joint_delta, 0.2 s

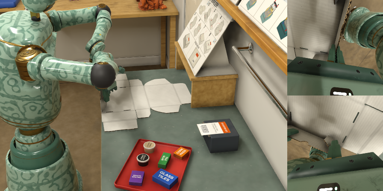R joints 107 38 -108 131 104 -78 82, 371 -95 58, 1 17 -98, 55 -82 -14, 0. L joints 105 21 -106 127 109 -91 43, 345 49 48, 0 0 -100, -100 1 0, 3. Torso joints 244. Base. Camera 337 -1616 933, 12 86 -50, 99 -15 -3

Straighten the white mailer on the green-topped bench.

R500500499499499501505500 L498501500499497501500497 B500500500
